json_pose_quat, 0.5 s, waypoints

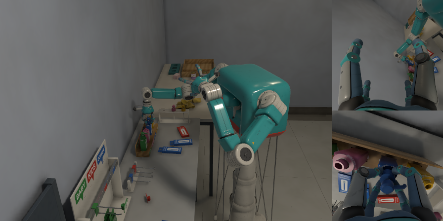R 500 -481 947, 1 0 -100, -78 -63 -1, 30, tips 0 -22 123, 22 0 122, 0 21 122, -21 0 123. L 347 70 1419, 3 -100 -7, -97 -1 -22, 126, tips 0 73 123, 73 0 123, 0 -73 123, -73 0 123. Base. Camera 816 1456 1956, -20 -88 -43, -97 25 -5
{"right": {"position": [0.500, -0.481, 0.947], "rotation": [0.004, -0.902, 0.431, -0.003], "gripper": 0.030, "thumb": [0.000, -0.022, 0.123], "index": [0.022, 0.000, 0.122], "middle": [0.000, 0.021, 0.122], "ring": [-0.021, 0.000, 0.123]}, "left": {"position": [0.347, 0.070, 1.419], "rotation": [0.418, 0.462, -0.566, 0.539], "gripper": 0.126, "thumb": [0.000, 0.073, 0.123], "index": [0.073, 0.000, 0.123], "middle": [0.000, -0.073, 0.123], "ring": [-0.073, 0.000, 0.123]}, "base": [0.000, 0.000, 0.000]}

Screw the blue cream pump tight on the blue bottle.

{"right": {"position": [0.500, -0.481, 0.949], "rotation": [0.005, -0.959, 0.285, -0.005], "gripper": 0.059, "thumb": [0.000, -0.036, 0.123], "index": [0.036, 0.000, 0.123], "middle": [0.000, 0.036, 0.123], "ring": [-0.037, 0.000, 0.123]}, "left": {"position": [0.348, 0.070, 1.419]}}
